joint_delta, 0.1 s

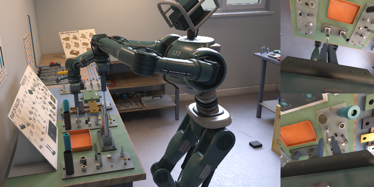R joints 98 24 -110 65 -76 78 -142, 584 -176 925, 0 -1 -100, 0 -100 1, 24. L joints 106 22 -89 89 105 -97 69, 460 58 1071, 0 0 -100, 1 -100 0, 5. Torso joints 382. Base. Camera 581 1391 1498, -20 -92 -33, -98 22 -3

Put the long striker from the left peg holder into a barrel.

R492498491498499485500500 L486503493510488514503495
